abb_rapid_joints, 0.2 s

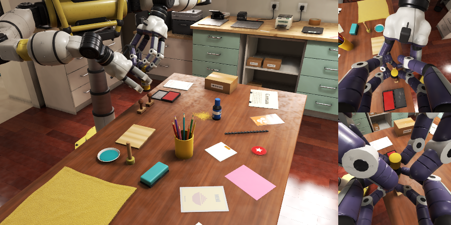R joints 83 28 -81 80 -65 66 -142, 774 13 147, -9 67 -73, 99 14 0, 35, tips 30 -29 235, 29 31 235, -29 11 229, -29 -12 229. L joints 99 33 -89 96 -79 60 -95, 779 22 251, 22 -53 -82, -92 -38 0, 17, tips 30 21 234, 29 -21 234, -29 -22 235, -29 23 235. Torso joints 547. Camera 1994 -514 739, -76 42 -50, 50 86 -3
T_ROB_R: MoveAbsJ [83.1,27.6,-81.1,80.1,-64.5,65.7,-142.4], vmax, fine, tool0;
T_ROB_R: g_MoveTo 34.6;
T_ROB_R: Set_thumb [29.6,-29.0,235.1];
T_ROB_R: Set_index [29.5,31.2,235.2];
T_ROB_R: Set_middle [-29.5,10.7,228.9];
T_ROB_R: Set_ring [-29.5,-12.1,229.2];
T_ROB_L: MoveAbsJ [98.8,33.0,-89.0,96.0,-79.5,60.0,-94.9], vmax, fine, tool0;
T_ROB_L: g_MoveTo 16.8;
T_ROB_L: Set_thumb [29.6,21.0,234.3];
T_ROB_L: Set_index [29.5,-21.4,234.1];
T_ROB_L: Set_middle [-29.5,-22.3,234.7];
T_ROB_L: Set_ring [-29.5,22.7,235.1];
Set_torso [546.5];

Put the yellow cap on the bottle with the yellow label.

T_ROB_R: g_MoveTo 19.6;
T_ROB_R: Set_thumb [29.6,-12.2,229.2];
T_ROB_R: Set_index [33.5,7.2,227.2];
T_ROB_R: Set_middle [-29.5,8.4,227.7];
T_ROB_R: Set_ring [-29.5,-9.8,228.0];
T_ROB_L: MoveAbsJ [98.0,33.2,-89.4,96.5,-80.4,59.1,-94.7], vmax, fine, tool0;
T_ROB_L: g_MoveTo 17.1;
T_ROB_L: Set_thumb [29.6,21.8,234.3];
T_ROB_L: Set_index [29.5,-21.7,234.2];
T_ROB_L: Set_middle [-29.5,-8.1,229.0];
T_ROB_L: Set_ring [-29.5,8.1,229.4];
